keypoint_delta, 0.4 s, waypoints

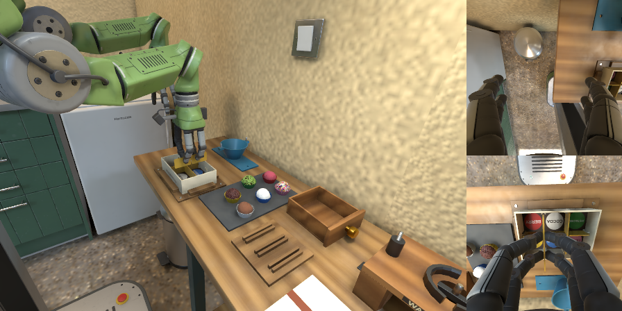R -112 303 594, 0 100 0, -57 0 82, 0, tips 18 -7 146, 18 7 146, -18 7 146, -18 -7 146. L -249 230 870, 1 100 0, 56 -1 -83, 126, tips 18 74 147, 18 -74 147, -18 -74 147, -18 74 147. Base. Camera 388, 1 45 89, 100 -3 0

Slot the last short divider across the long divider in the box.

R499509500t500509496i500487494m500486493r500513493 L500500500 B500500500
